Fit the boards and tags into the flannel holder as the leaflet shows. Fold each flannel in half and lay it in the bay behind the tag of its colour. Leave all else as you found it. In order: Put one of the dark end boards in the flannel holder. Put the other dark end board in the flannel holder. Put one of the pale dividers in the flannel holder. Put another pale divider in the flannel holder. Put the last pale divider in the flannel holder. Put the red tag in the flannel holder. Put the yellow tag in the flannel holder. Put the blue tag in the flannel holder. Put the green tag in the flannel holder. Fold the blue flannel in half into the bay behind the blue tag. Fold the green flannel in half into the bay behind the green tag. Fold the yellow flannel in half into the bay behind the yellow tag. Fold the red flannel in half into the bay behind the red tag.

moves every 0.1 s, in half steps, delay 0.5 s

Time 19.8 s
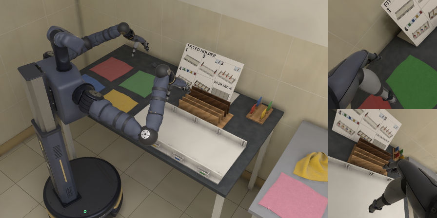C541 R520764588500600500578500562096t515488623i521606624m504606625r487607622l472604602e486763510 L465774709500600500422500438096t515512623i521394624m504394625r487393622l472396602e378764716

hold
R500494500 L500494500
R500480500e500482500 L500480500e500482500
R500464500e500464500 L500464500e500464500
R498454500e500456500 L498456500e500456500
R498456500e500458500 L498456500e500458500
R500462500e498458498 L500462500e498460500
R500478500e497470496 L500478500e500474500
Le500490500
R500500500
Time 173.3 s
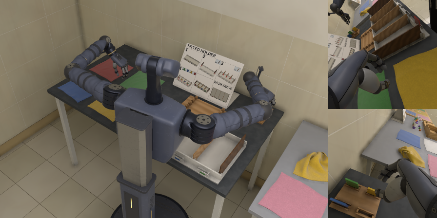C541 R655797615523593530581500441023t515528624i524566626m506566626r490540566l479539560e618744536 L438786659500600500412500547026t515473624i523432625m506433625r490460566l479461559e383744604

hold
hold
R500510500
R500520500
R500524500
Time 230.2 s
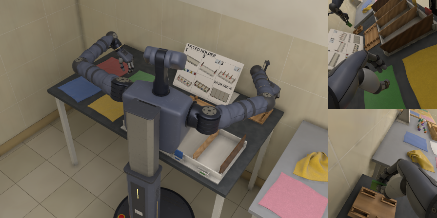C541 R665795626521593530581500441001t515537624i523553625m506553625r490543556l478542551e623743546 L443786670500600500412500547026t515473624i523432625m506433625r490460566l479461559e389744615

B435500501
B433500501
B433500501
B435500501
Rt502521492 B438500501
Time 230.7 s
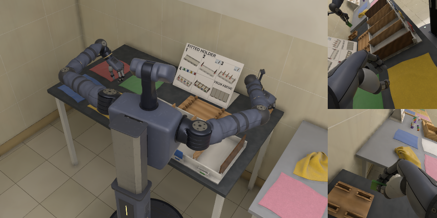C541 R653795602521593530581501441001t515537624i523553625m506553625r490543556l478542551e613743526 L431786646500600500412500547026t515473624i523432625m506433625r490460566l479461559e378744594

B442500500
B447500500
B454500500
B462500501
B471500501
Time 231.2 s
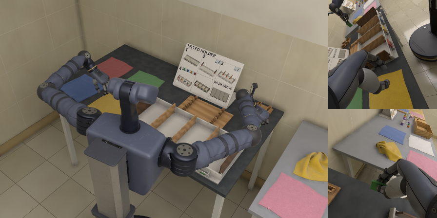C541 R636795570521593530581501441001t515537624i523553625m506553625r490543556l478542551e596743494 L414785613500600500412500547026t515473624i523432625m506433625r490460566l479461559e361744561

B481500500
B491500500
hold
hold
hold
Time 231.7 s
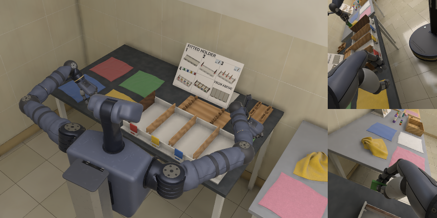C541 R624794547521593531581501441001t514537624i523553625m506553625r490543556l478542551e584743469 L402785589501600500411500546026t515473624i523432625m506433625r490460566l479461559e349744536

hold
hold
R495498495500496500500
R489498495500492500500
R481494490500488500500
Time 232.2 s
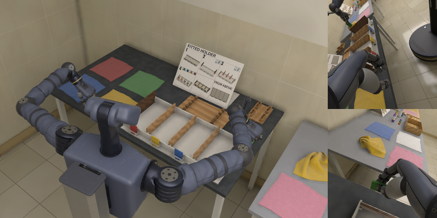C541 R622795544521593530581501441001t514537624i523553625m506553625r490543556l478542551e582743465 L400786587500600500411500546026t515473624i523432625m506433625r490460566l479461559e346744532

R476492485500484500500
R470490482500478500500
R464488479500474500500
R459488475500472500500
R455488472500468500500
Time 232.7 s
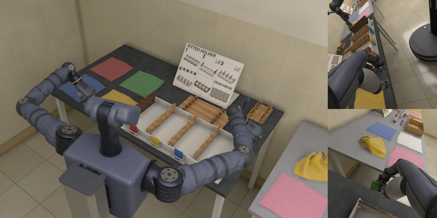C541 R620794543520593532584500446001t514537624i523553625m506553625r490543556l478542551e583743461 L400786587500600500411500546026t515473624i523432625m506433625r490460566l479461559e346744532

R453488472500466500500
R453488472500466500500
R453492474500466500500
R453498474500466502500
R453502474500466502500
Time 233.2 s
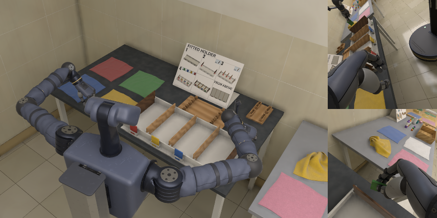C541 R609791537512593536595500469001t514537624i523553625m506553625r490543556l478542551e588741448 L400786587500600500411500546026t515473624i523432625m506433625r490460566l479461559e346744532

R453502472500466500500
R453502472500466500500
R451502474500466500500
R451502474500466500500
R453504474500468500500
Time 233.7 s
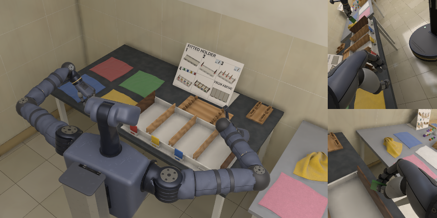C541 R596790530501593537600500498001t514537624i523553625m506553625r490543556l478542551e591740436 L400786587500600500411500546026t515473624i523432625m506433625r490460566l479461559e346744532

R453502474500468502500
R453502474500466502500
R453502474500466500500
R453502474500466500500
R453502474500466500500
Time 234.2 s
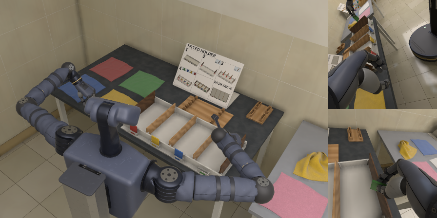C541 R581790522489593536594499533001t514537624i523553625m506553625r490543556l478542551e591741421 L400786587500600500411500546026t515473624i523432625m506433625r490460566l479461559e346744532

R453502474500466500500
R453502474500468500500
R457504476500470500500
R466520482500476502500
R477536489500484502500
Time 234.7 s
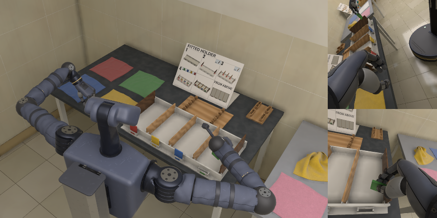C541 R567791515478593530579499562001t514537624i523553625m506553625r490543556l478542551e590741410 L400786587500600500411500546026t515473624i523432625m506433625r490460566l479461559e346744532

R489542495500492500500
R496540498
R500536500
R500530500
R500526500
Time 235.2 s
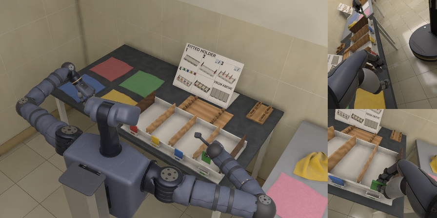C541 R557794509471593524562499579001t514537624i523553625m506553625r490543556l478542551e588741405 L400786587500600500411500546026t515473624i523432625m506433625r490460566l479461559e346744532

R500524500
R500522500
R500520498
R500512498
hold
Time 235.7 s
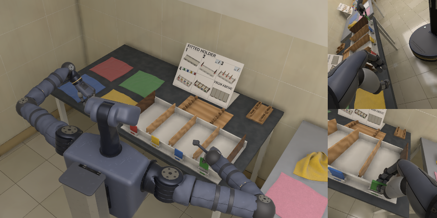C541 R556804509471593523560499580001t514537624i523553625m506553625r490543556l478542551e588743406 L400786587500600500411500546026t515473624i523432625m506433625r490460566l479461559e346744532

hold
hold
R503500504500500502500
R505502509500502502500e503496510
R505504511500502502500e504492513
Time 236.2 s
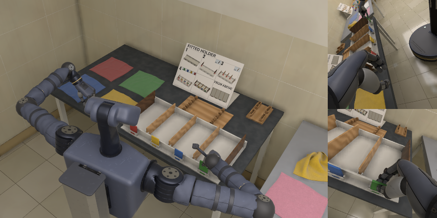C541 R556809509471593523560499580001t514537624i523553625m506553625r490543556l478542551e589745407 L400786587500600500411500546026t515473624i523432625m506433625r490460566l479461559e346744532

R505504511500502502500t502520492i498488495m499491496e503498510
R503504506
R502506500
hold
hold
hold
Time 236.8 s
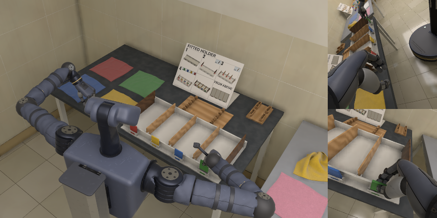C541 R557810511469592523561500579001t514537624i523552625m506553625r490543556l478542551e589744409 L400786587500600500411500546026t515473624i523432625m506433625r490460566l479461559e346744532

R498500500498502500500
hold
R498498500500502498500
R498498498500502498500
R498500498498502498500
R500500498498502498500
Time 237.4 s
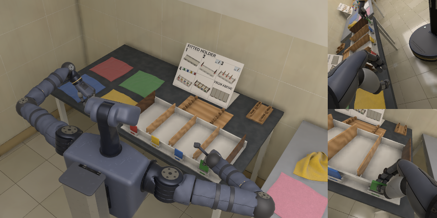C541 R557811511470592523562501579001t514537624i524552625m506554625r490543556l478542551e589744409 L400786587500600500411500546026t515473624i523432625m506433625r490460566l479461559e346744532

hold
R500500500500502500500
R498500500498504498500
hold
hold
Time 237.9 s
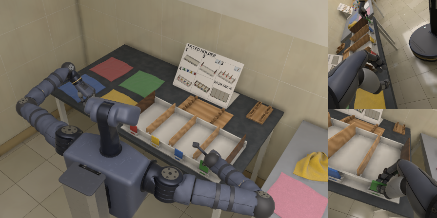C541 R557811511472593523563500577001t514537624i524552625m506554625r490543556l478542551e589744410 L400786587500600500411500546026t515473624i523432625m506433625r490460566l479461559e346744532

hold
R500502498
R500504500
R502506500
R500506500
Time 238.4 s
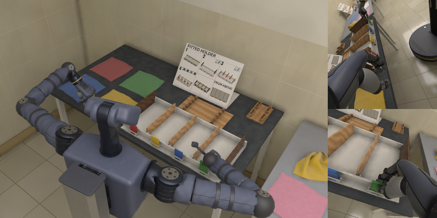C541 R557811511473594522565500576001t514537624i524552625m506554625r490543556l478542551e590745411 L400786587500600500411500546026t515473624i523432625m506433625r490460566l479461559e346744532

R500506500
R500506500
hold
hold
hold
R500504500
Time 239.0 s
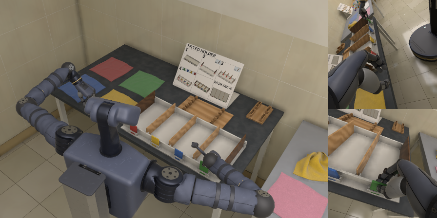C541 R557812511473594522565500576001t514537624i524552625m506554625r490543556l478542551e590745411 L400786587500600500411500546026t515473624i523432625m506433625r490460566l479461559e346744532

R500508500
R500508500
R500508498t503520492i497487494
R500508498
R500508500
R500510500
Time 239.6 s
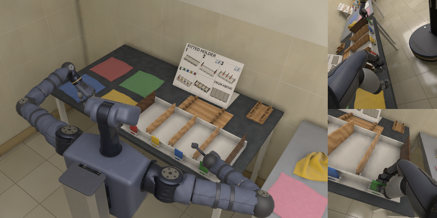C541 R557813511473594522565500576001t514537624i524552625m506554625r490543556l478542551e590746412 L400786587500600500411500546026t515473624i523432625m506433625r490460566l479461559e346744532

R500510500
R498508500
R498508500
hold
hold
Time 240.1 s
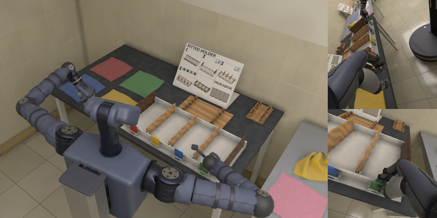C541 R557816511473594523565500576001t514537624i525551625m506553625r490543556l478542551e590746412 L400786587500600500411500546026t515473624i523432625m506433625r490460566l479461559e346744532

hold
R500502498t502511497i497494498m500495498
R500500498t499500500i500500501m500499500
R500500500t500499500i500501500m500501500
Rt500498500i501503500m500503500
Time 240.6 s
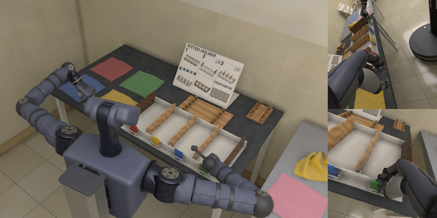C541 R557817511473594523565500576000t515537624i525551625m506553625r490543556l478542551e590747413 L400786587500600500411500546026t515473624i523432625m506433625r490460566l479461559e346744532

Rt500497499i501505499m500504499
Rt500493500i501511500m500509500r500499502l500499501
Ri500511500m500509500r500497503l501497503
Rt501496500i499508500m500507500r500498506l500499504
Ri498504500l500499503
R500494500r500500503l501499505 L504500500
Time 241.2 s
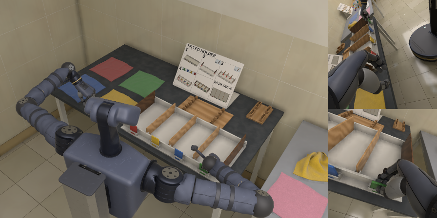C541 R557817511473594522565500576006t514534625i525554625m506556626r490543556l478542551e590747413 L400786587500600500411500546026t515473624i523432625m506433625r490460566l479461559e346744532

R500482500r500500502 L514502498498494500500
R500468500r500500502l501500504 L527502497496490500500
R500456498r500500502l500500502 L543502495496484500500
R500448500r500500502 L557504495494478499500
R500446500r500500502 L569506495492474499500
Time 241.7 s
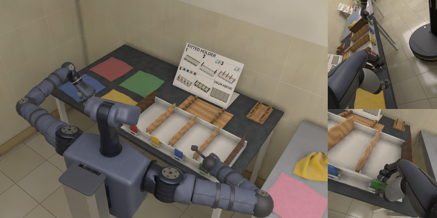C541 R557817511473594522565500576023t515528624i524566625m506566625r490540562l478540555e590747412 L400786587500600500411500546026t515473624i523432625m506433625r490460566l479461559e347744532

R498446502 L577506496490472499500
R491448505500502500500 L579506494490472499500
R478456513500504500500 L579506494492470499500
R456472529500506500500 L579508494492470499500
R434486542498510500500e509498604 L577508494490470499500
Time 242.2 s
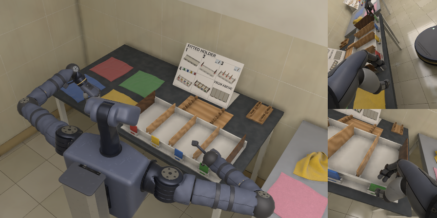C541 R557806511473594523565500576024t515527624i524566625m506566625r490540565l479539560e589743409 L412786585501600496406502533026t515473624i523432625m506433625r490460566l479461559e348745534

R423492549498512498500e502500627 L577508496490470499500
R419494552498512498500e491506636 L579506496492470499500
R415498552498512500500e476506642 L579506494492470499500
R417496552500512498500 L578506492490470499500e531500524
R417496550498512498500 L578506492490470499500
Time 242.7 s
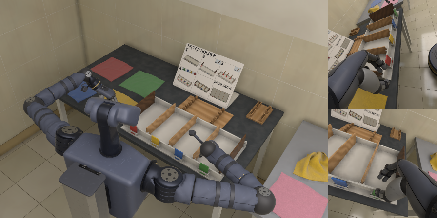C541 R550794515474594524568500573024t515527624i524566625m506566625r490540566l479539560e591742422 L434788583504599487400504505026t515473624i523432625m506433625r490460566l479461559e354748539

R417496552498514500500 L577504494492470499500
R415496552498512500500 L577506494492470499500
R419496548500512498500 L575506493492472499500
R428496543500510498500 L565506492492476499500
R439496535498508500500 L553504495494480499500
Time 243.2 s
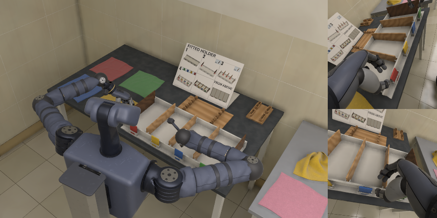C541 R527793530479594525576500565024t515527624i524566625m506566625r490540566l479539560e584743460 L456790581509597479403503476026t515473624i523432625m506433625r490460566l479461559e363749545

R457498525500506500500 L537502497496484500500
R474498515500504500500 L523502497498490500500
R489500507500502500500 L510500497
hold
hold
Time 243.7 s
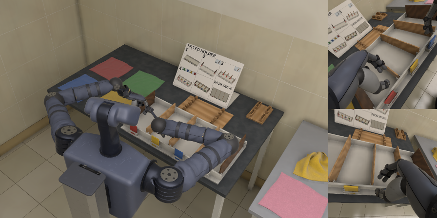C541 R507792542482595526583500556024t515527624i524566625m506566625r490540566l479539560e569744483 L475792579514596475411501454026t515473624i523432625m506433625r490460566l479461559e373750551

hold
B500500501
B500500506
B500500514
B500500524
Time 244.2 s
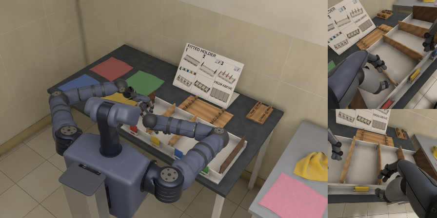C541 R501792546483595526585500553024t515527624i524566625m506566625r490540566l479539560e562744489 L481792579516595474415500447026t515473624i523432625m506433625r490460566l479461559e376750552

B500500533
B500500541
R498498500 L498500500 B500500548
R498498500 L498500500 B500500554
B500500560
R498500500 L498498500 B500500566
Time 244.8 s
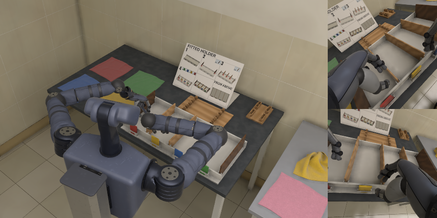C541 R495792549482595525581500558024t515527624i524566625m506566625r490540566l479539560e558744497 L473792580518595475418500442026t515473624i523432625m506433625r490460566l479461559e369750547

B500500571
B500500575
L498500498500498500500 B500500578
B500500579
B500500580
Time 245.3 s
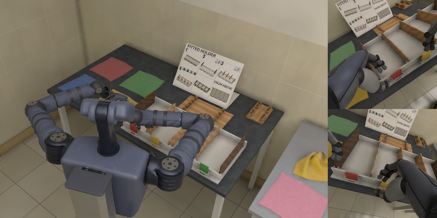C541 R471792556477595521568500573024t515527624i524566625m506566625r490540566l479539560e542744519 L443792582523595479432500427026t515473624i523432625m506433625r490460566l479461559e346750526

B500500580
B500500579
B500500576
B500500573
B500500569
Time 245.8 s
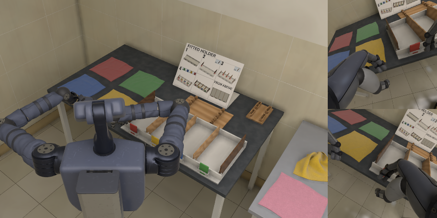C541 R435792556472595513543500590024t515527624i524566625m506566625r490540566l479539560e513744542 L400792573528595487457500410026t515473624i523432625m506433625r490460566l479461559e324750491

B500500564
B500500558
L502500502 B500500551
B500500544
B500500536
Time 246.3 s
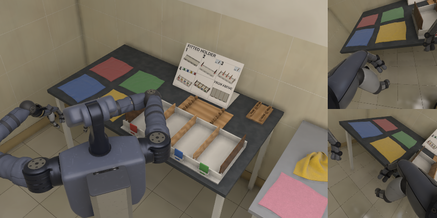C541 R400792546469595505515500599024t515527624i524566625m506566625r490540566l479539560e480744556 L362792552531595496485500401026t515473624i523432625m506433625r490460566l479461559e313750452

B500500528
L502498500500502500500 B500500519
R502500502 L504498502 B500500511
R504500502 B501500503
B506500500
